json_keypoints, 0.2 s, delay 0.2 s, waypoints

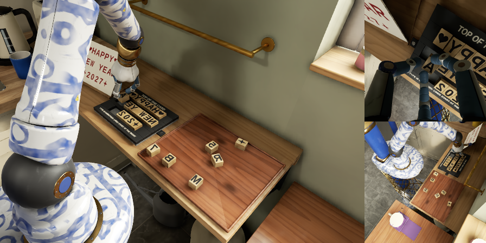R 446 328 71, 0 35 -94, -2 -94 -35, 24, tips 0 -16 145, 20 8 146, -20 9 147. Base. Camera 20 -359 605, 57 51 -65, 69 -72 4
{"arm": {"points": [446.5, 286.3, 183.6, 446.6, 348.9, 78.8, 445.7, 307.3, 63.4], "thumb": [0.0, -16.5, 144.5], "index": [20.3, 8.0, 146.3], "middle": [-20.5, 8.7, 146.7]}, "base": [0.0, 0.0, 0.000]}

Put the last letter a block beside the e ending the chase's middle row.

{"arm": {"points": [447.9, 284.2, 176.1, 448.4, 339.5, 68.6, 447.6, 311.4, 58.3], "thumb": [0.0, -16.3, 144.5], "index": [12.5, 6.7, 143.9], "middle": [-13.3, 7.6, 144.0]}, "base": [0.5, 0.5, 0.000]}
